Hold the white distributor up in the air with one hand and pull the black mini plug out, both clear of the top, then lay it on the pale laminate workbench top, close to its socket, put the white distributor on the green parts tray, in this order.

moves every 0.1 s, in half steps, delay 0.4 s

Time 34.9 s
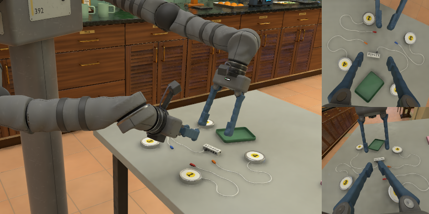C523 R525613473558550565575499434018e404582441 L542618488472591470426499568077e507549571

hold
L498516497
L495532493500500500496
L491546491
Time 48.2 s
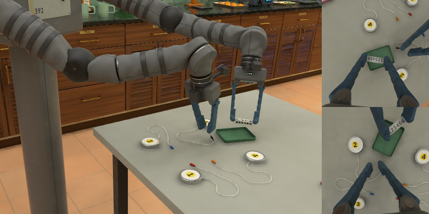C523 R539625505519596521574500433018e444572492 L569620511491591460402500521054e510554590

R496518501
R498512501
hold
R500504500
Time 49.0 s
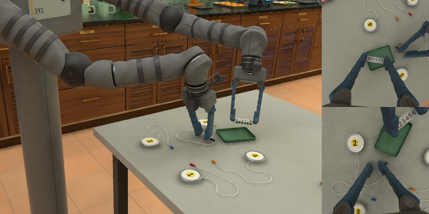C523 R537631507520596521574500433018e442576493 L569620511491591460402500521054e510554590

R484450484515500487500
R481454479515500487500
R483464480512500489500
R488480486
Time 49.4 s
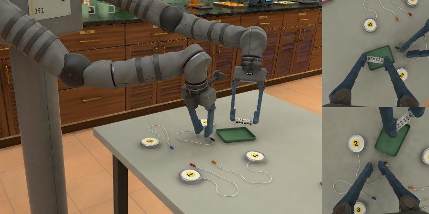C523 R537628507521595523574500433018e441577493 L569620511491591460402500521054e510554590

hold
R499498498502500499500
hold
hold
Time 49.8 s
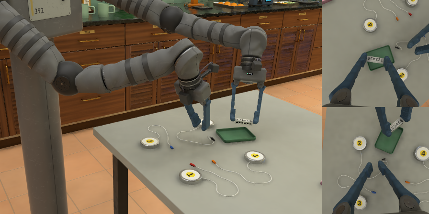C523 R535621503528591530574499433018e436582491 L569620511491591460402500521054e510554590

R500500500
hold
hold
hold
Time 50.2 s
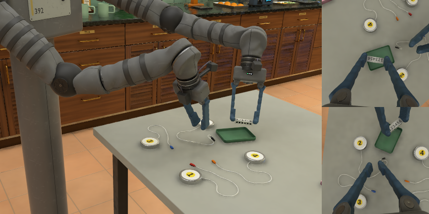C523 R534620503529591531574500433018e435583491 L569620511491591460402500521054e510554590

hold
hold
hold
hold
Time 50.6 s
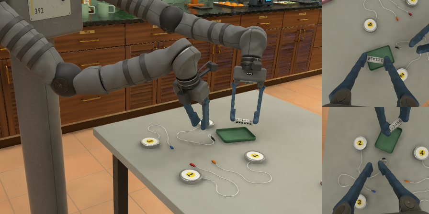C523 R534620503529591531574500433018e435583491 L569620511491591460402500521054e510554590

hold
R499498498502500499503
R492484486507500495500
R482468468512500489519e477520477 L497502500
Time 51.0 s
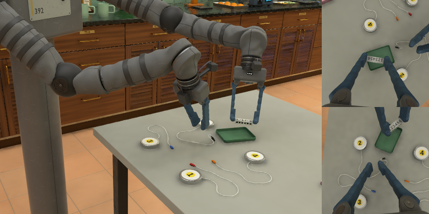C523 R534620503529591531574500433018e435583491 L569620511491591460402500521054e510554590

R470452443520500483500 L488512494
R460442423525500477518 L476524490
R452442411529500475500 L468540486
R451446410529500475518 L468548486
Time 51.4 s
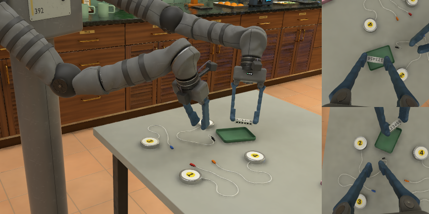C523 R534619502530590533574500433026e435583491 L569620511491591460402500521054e510554590

R458454420524498478500 L476546490
R465464434520498483500 L485538493
R477476457514498488500 L493524497
L497514500500502500510
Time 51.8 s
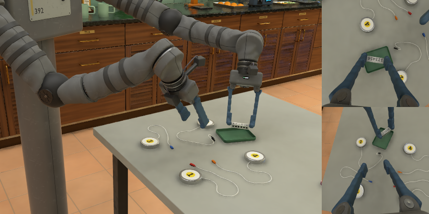C523 R527610490540580544574500433059e428589485 L566624510492591460402500521054e509557591

L499506498500502500509
hold
hold
hold
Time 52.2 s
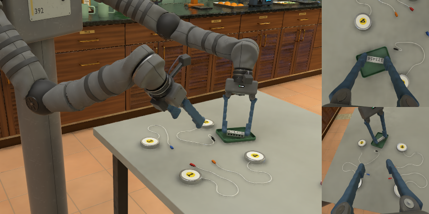C523 R522605480547571552574500433070e422592479 L563630508491591460402500521054e507561591

hold
hold
hold
L501486502
L500470507500500500503
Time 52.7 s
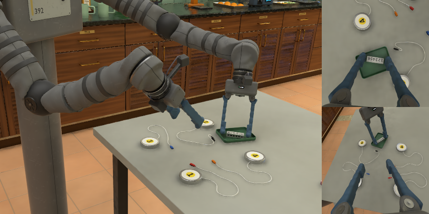C523 R522605480548570553574500433070e422592478 L563630508491591460402500522063e507561590

L501448519
L500434532500500500516
L501424550
L501420568500500500522
L503426577e512482582
L503434577500500500513
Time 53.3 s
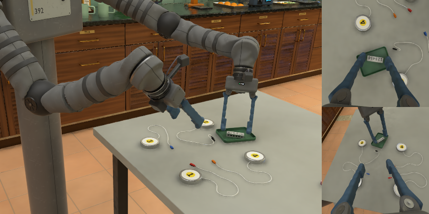C523 R522605480548570553574500433070e422592478 L563626509491591460402500522063e508560592

L501448568
L500460556
L499476537
hold
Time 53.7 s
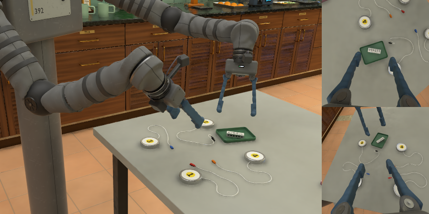C523 R522605480548570553574500433070e422592478 L563614518492591460402501521092e511556605

hold
hold
hold
hold
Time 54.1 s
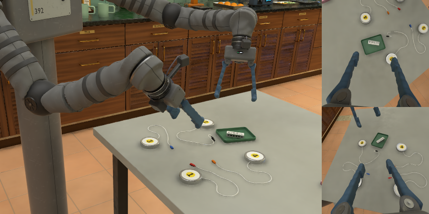C523 R522605480548570553574500433070e422592478 L563607528492591460402501521105e511554614

hold
hold
hold
hold
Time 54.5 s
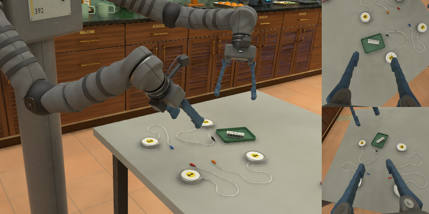C523 R522605480548570553574500433070e422592478 L563606529492591460402501521105e511554615

hold
hold
hold
hold
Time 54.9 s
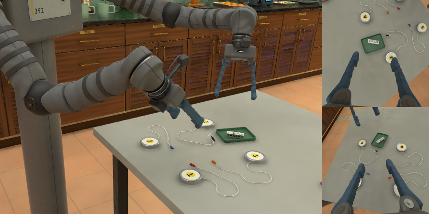C523 R522605480548570553574500433070e422592478 L563606529492591460402501522105e511554615

done
